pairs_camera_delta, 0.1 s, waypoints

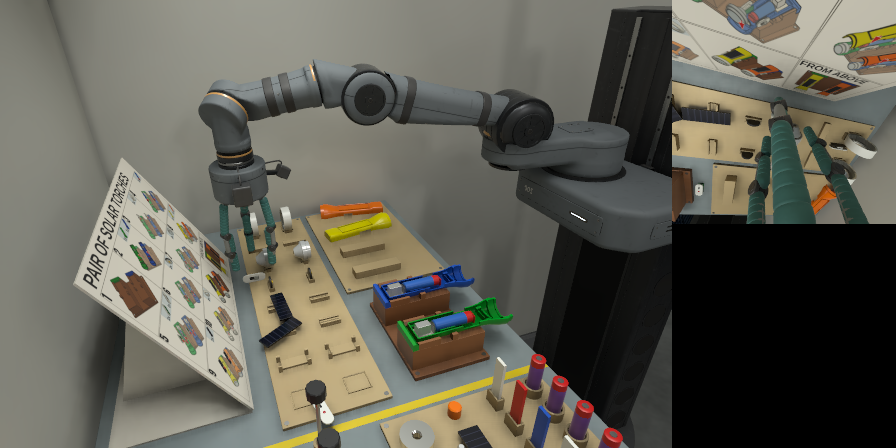R -168 63 884, 5 87 49, -97 -8 25, 67. Base. Camera 1324, -6 -88 -48

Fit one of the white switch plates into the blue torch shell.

position x=-3 y=+3 z=+1 rotation rx=+0.0 ry=-0.3 rz=+0.5 | base forward=+0 left=+1 turn_left=+0.0
